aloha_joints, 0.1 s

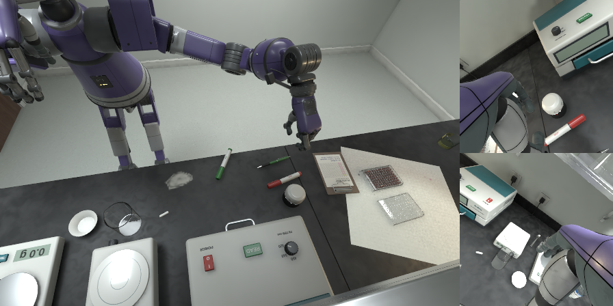R joints 153 20 -77 113 -81 101 -85, 354 26 384, 0 0 -100, 100 0 0, 96, tips 15 -12 123, 21 106 124, 4 106 125, -13 107 122. L joints 43 69 16 80 66 -85 -7, 457 585 178, -1 -1 -100, -99 -15 1, 20, tips 16 -22 106, 17 -70 108, 6 -43 74, -10 -40 65. Torso joints 459. Camera 780 295 654, -54 17 -82, 22 97 5
[0.749, 1.208, 0.282, 1.405, 1.149, -1.480, -0.118, 0.21, 0.016, -0.022, 0.106, 0.017, -0.070, 0.108, 0.006, -0.043, 0.074, -0.010, -0.040, 0.065, 2.675, 0.348, -1.352, 1.980, -1.421, 1.767, -1.488, 1.00, 0.015, -0.012, 0.123, 0.021, 0.106, 0.124, 0.004, 0.106, 0.125, -0.013, 0.107, 0.122, 0.459]

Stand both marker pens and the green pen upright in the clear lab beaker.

[0.795, 1.147, 0.195, 1.239, 1.097, -1.344, -0.222, 0.18, 0.017, -0.022, 0.106, 0.017, -0.070, 0.106, 0.006, -0.044, 0.074, -0.010, -0.040, 0.066, 2.675, 0.347, -1.352, 1.979, -1.421, 1.768, -1.489, 1.00, 0.015, -0.012, 0.123, 0.021, 0.106, 0.124, 0.004, 0.106, 0.125, -0.013, 0.107, 0.122, 0.459]
